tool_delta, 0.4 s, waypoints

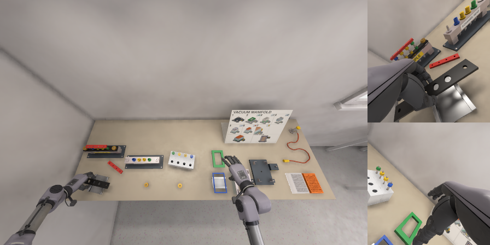R 255 759 101, -9 94 33, -25 -34 91, 96, tips 15 -12 123, 26 105 124, 5 106 125, -16 106 122, -40 102 103. L -608 893 36, 0 100 0, -19 0 -98, 30, tips 15 -24 124, 22 -69 125, 5 -69 125, -12 -42 56, -28 -39 51. Base. Head 0 62. Camera 968, 0 88 47, 100 0 0

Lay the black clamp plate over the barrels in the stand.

R500500500500500500500t500500500 L615419449500500491485t503472491i499516496m500514495r500501501l500500500 B500500500
